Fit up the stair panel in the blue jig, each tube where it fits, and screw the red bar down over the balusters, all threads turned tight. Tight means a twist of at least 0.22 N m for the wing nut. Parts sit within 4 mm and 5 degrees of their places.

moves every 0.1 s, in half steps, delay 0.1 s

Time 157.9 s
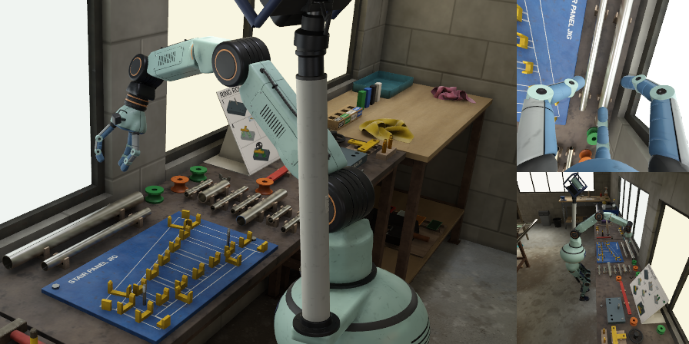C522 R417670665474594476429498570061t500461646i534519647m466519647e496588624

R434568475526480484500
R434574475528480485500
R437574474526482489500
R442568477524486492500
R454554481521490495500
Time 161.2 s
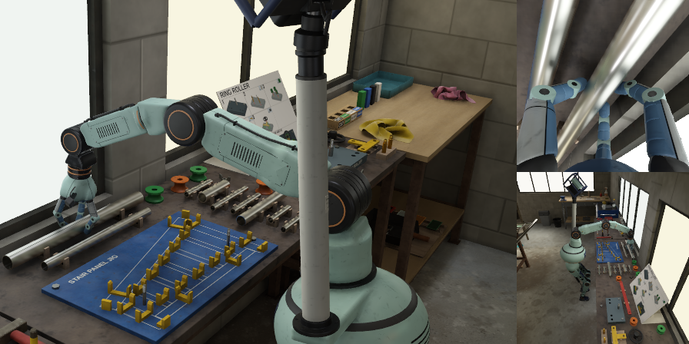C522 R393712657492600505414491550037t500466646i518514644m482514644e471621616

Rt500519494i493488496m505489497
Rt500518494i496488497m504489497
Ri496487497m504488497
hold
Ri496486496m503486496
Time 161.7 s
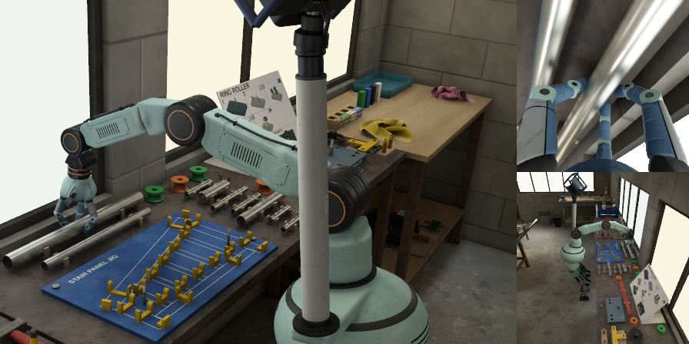C522 R393712657492600505414491550034t500466646i515514644m484514644e471621616

R500486500
R500468500i497486496
R506440496i498486496m502487496
R516414490500498500500
R532404476500496500500
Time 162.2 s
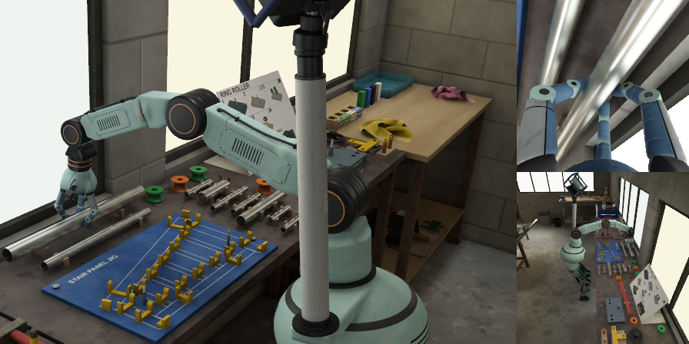C522 R394704656492600505414490550034t500464647i515512644m484512644e472617616

R553412462500496500500i499486496m501487497
R568432450498494499500
R578446443499494497500i500486496m500487497
R585456440499494497500
R585464440499494497500
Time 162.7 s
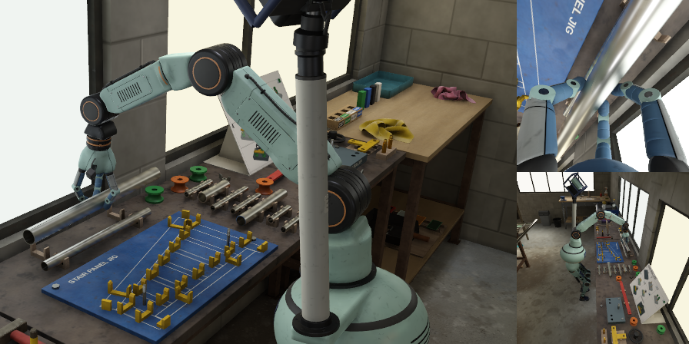C522 R411686644491599505412490546035t500463647i516511644m483511644e484589608

R585470440498494499500t500520494i490492494m511492494
R585472440498494499500
R585474440499494497500
R581474443499494497500i492490494m507490494
R570476451499494497500i493491495m507491495
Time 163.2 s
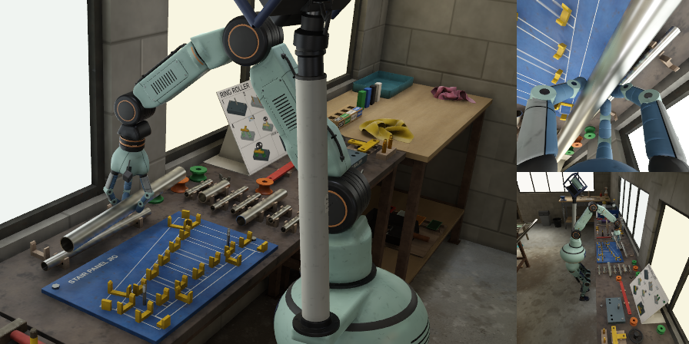C522 R434680628491599505409490540032t500465647i513513643m487513643e502569598

R558480458
R539486473
R516490490
R503494499
hold
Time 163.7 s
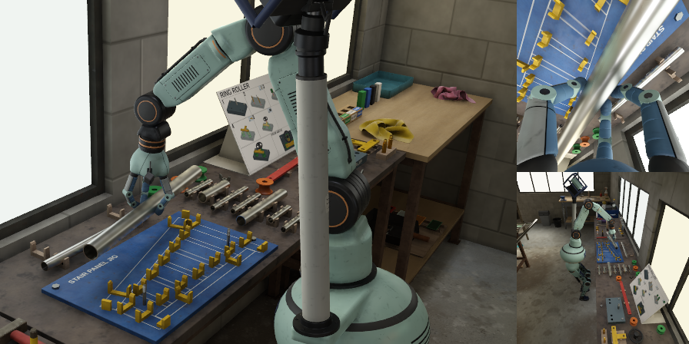C522 R445677620491600504408490538032t500465647i513513643m488513643e513562592

hold
Rt500518495i495490496m505490496 B499498500
B495494500
B490488500
B485481500
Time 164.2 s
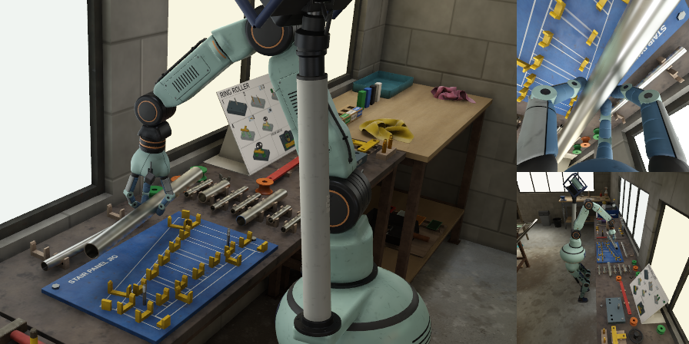C522 R446677621492600504408491539032t500465647i513513643m488513643e514562593

Rt500516495i496491497m503491497 B481476500
Ri497492497m502491497 B477472501
Rt500515495i498492497 B474468501
Rm501492497 B473466500
Ri498492498m501492498 B473465500
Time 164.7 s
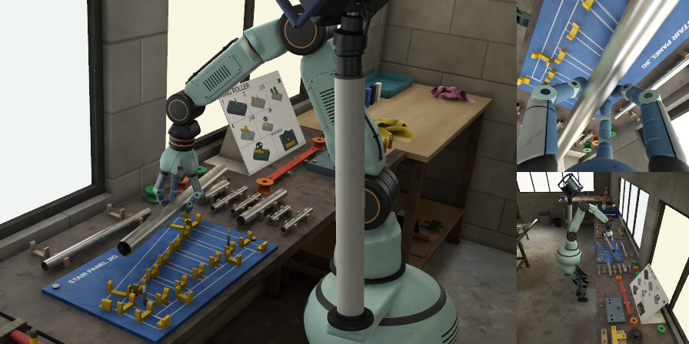C522 R464677627492600504408491538032t500465647i513513643m487513643e530562598

Ri497493497m503493497 B474466501
B474467501
Ri496492497m504492497 B477472500
B481476500
B485481500
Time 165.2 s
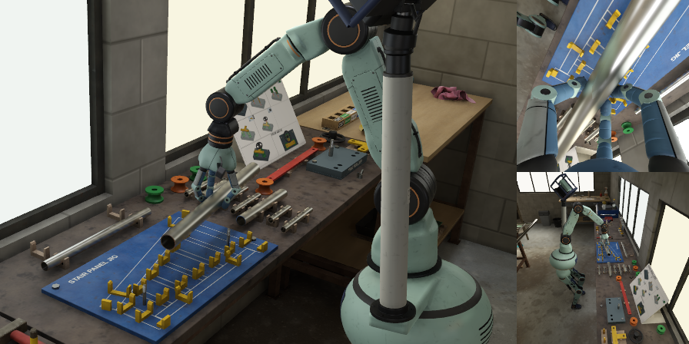C522 R485677635491600504408490538033t500465647i513513643m487513643e552562607

B489486500
B494493500
hold
hold
hold
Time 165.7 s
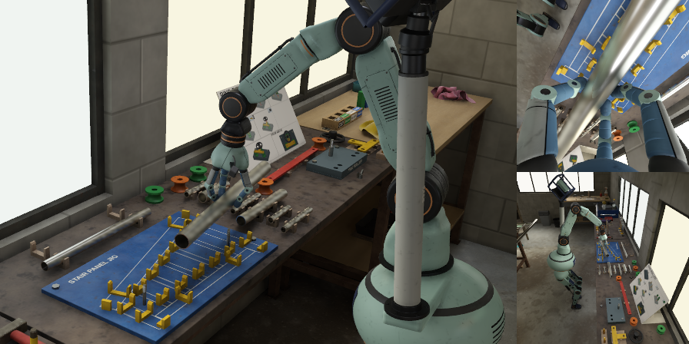C522 R491677637491600504408490538032t500465647i513513643m487513643e559562610

hold
hold
hold
hold
R500496500
R503508499e503512499
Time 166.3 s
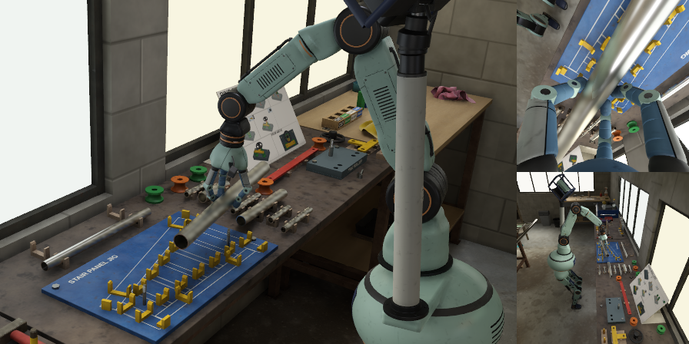C522 R490677637491600504408491538032t500465647i513513643m487513643e559562610

R504526497e505530498
R504538497e505546498
R503532499e508546497
R499522502e509538496
R496508503e504522497
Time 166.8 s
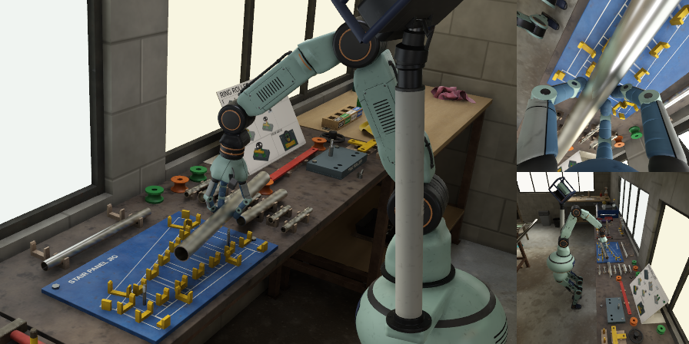C522 R491685637492600504408491538032t500465647i513513643m487513643e559570609

hold
hold
hold
hold
R482496495500498500500
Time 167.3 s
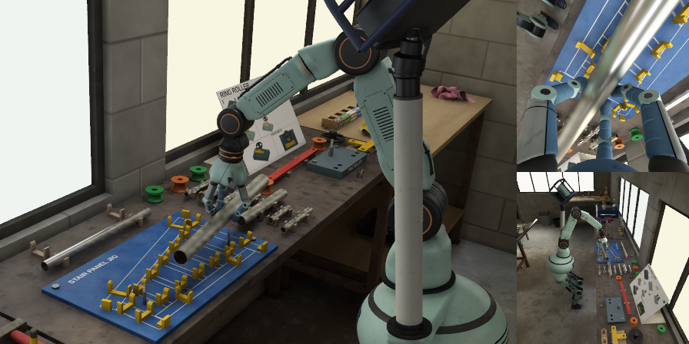C522 R490687638492600504408491538032t500465647i513513643m487513643e560573609

R460496491
R433498486500496500500
R417500482500492500500
R406502481498490499500
R403502479498490499500
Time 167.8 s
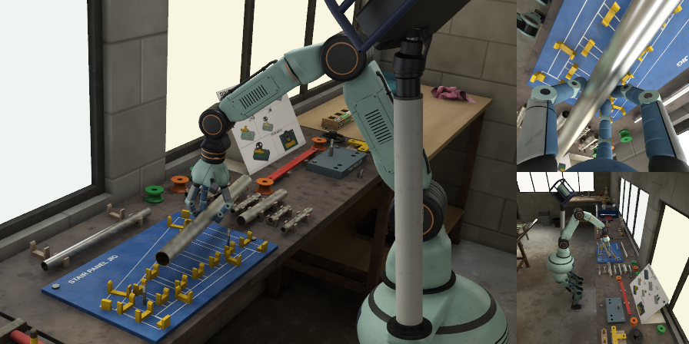C522 R477687635491600504407491535032t500465647i513513643m487513643e551578610

R399504478500492500500
R400508480500492500500
R411514481499492502500
R425518484499492502500
R454522490
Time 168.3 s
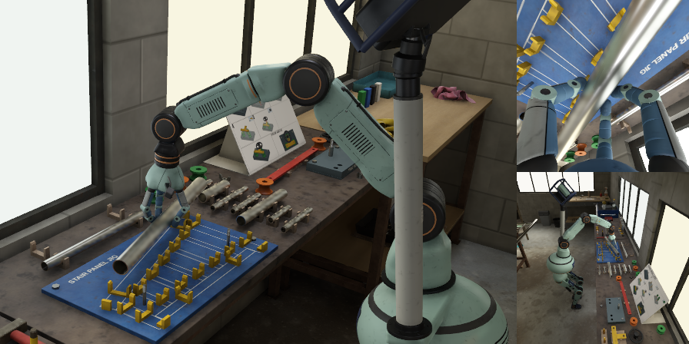C522 R451691630492600503404492527032t500465647i513513643m487513643e532593610

R478524495
R494514499
hold
hold
hold
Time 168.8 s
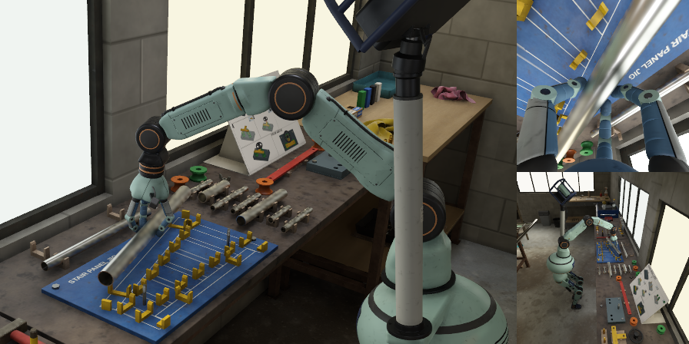C522 R444696628492600502404491526032t500465647i513513643m487513643e527600610

hold
R504504502503500499500
R505510503504500500500
R505514503504500500500
R504514502504500500500
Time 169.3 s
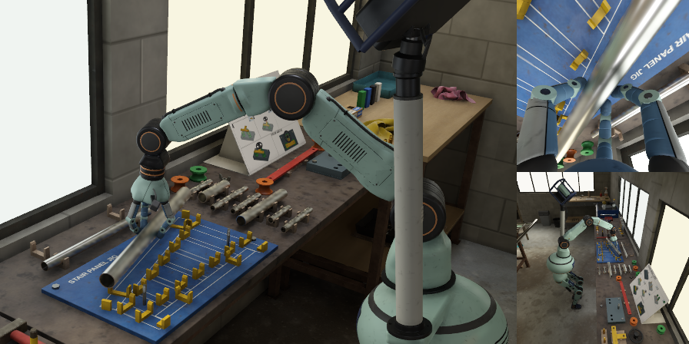C522 R444698629492600504404491526032t500465647i513513643m487513643e527600610

R504518502
R502522501
R501522498
R498518495
R500516496
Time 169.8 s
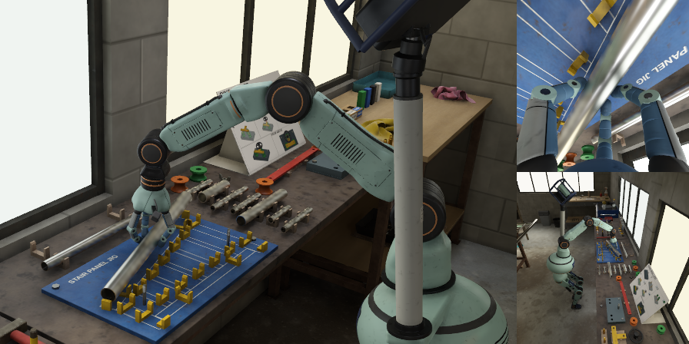C522 R444704629491599506404490525032t500465647i513513643m487513643e525602610

R501512498
R502508501497500501500
R502506501495500502500
R502504501493500501500
R502502501493500501500
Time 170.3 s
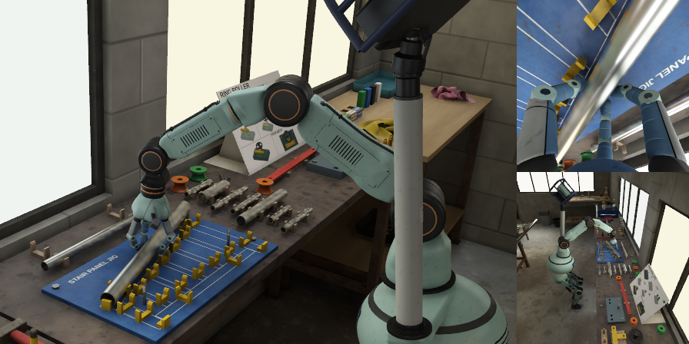C522 R444709629491599504404490525032t500465647i513513643m487513643e524604611

hold
hold
hold
R500498500t500513496i498495498m502495498
Rt500507498i506500501m494500501
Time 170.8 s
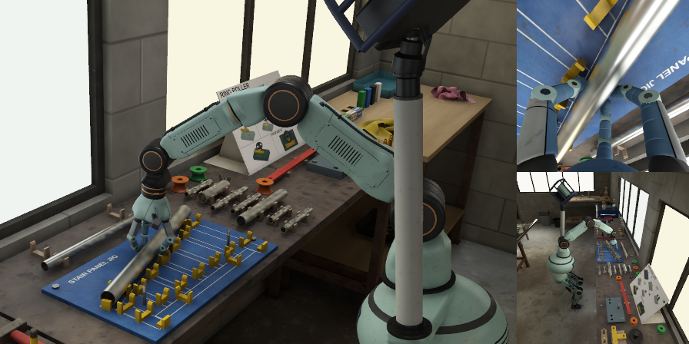C522 R444710629490599501404490526032t500465647i513513643m487513643e524605612

Rt500501499i515505503m485505503
R502496501t500498499i517506503m483506503
Ri517505502m483505502
R500500500500500500500i510502501m491502501
R500502500t500499500i504500500m496500500
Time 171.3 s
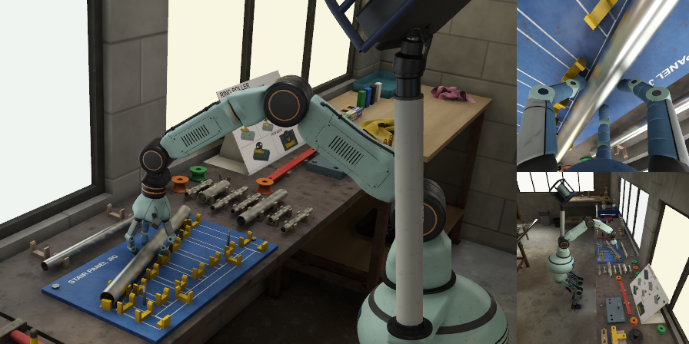C522 R444710629490599501404490526054t500463646i529519646m471519646e524605612

Rm500499500
hold
hold
R504478500i496497500m504498500
R504450502501502503500
R495424504503506511500i496498500m504498500
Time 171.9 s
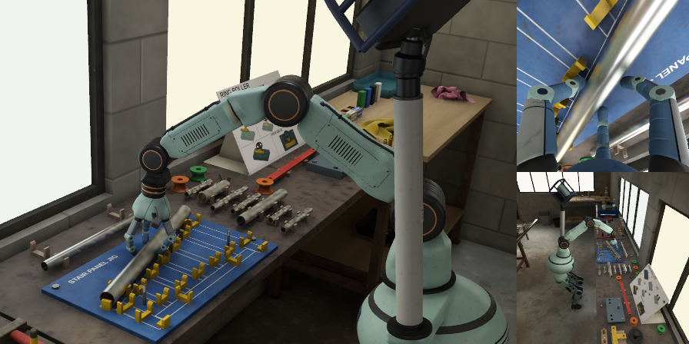C522 R444708629490600501404490526058t500463646i532519647m468518647e524604612

R482418509507512517500i499500500m501499500
R456432520511516523500t500505499i495497498m505497498
R434462532514520525500t500504500i497499500m502499500
R421488536513520527500t500504500
R418508537512520529500t500503501i500500501m500500501
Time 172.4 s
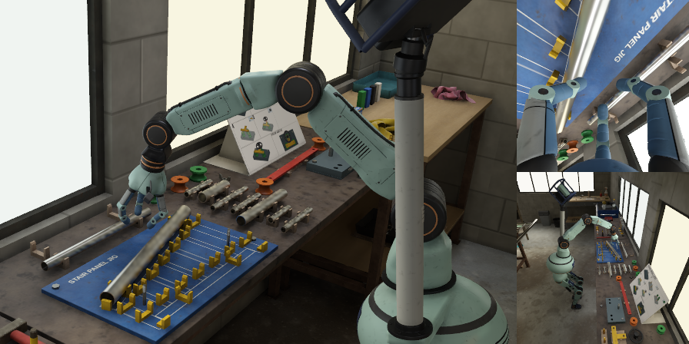C522 R436691633475596511411472536047t500466646i526515646m474515646e529597610

R429530533511518526500t500503499i497498499m504498499
R441544528511514522500t500509498i489493496m512493496
R456546520508508515500t500502499i497498499m503498499
R474540511504504509500t500499501i503502501m497502501
R489524508
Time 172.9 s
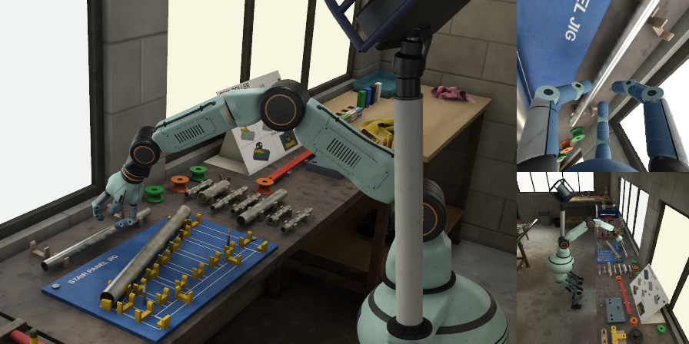C522 R418698642458588524424452544032t500473645i520511644m481511644e521608611

hold
Ri502501501m498501501
hold
R498504499
R490518502
